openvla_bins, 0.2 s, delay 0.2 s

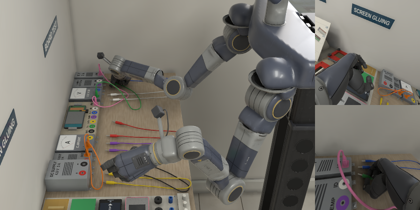R -206 -94 1966, -39 65 65, 46 -47 75, 0, tips 17 36 105, 19 57 106, 6 43 72, -10 40 64, -21 40 57. L -120 152 1143, -52 15 84, 76 -35 54, 14, tips 17 -27 106, 17 -68 108, 6 -44 74, -10 -40 66, -21 -39 60. Base. Camera 999, 1 -84 -55

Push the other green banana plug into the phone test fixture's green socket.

128 123 125 128 128 128 2 128 126 129 128 129 129 128 128 127 128 128 127 127 128 127 128 128 128 128 128 128 38 128 128 128 128 128 128 128 128 128 128 128 128 128 128 128 128 128 128
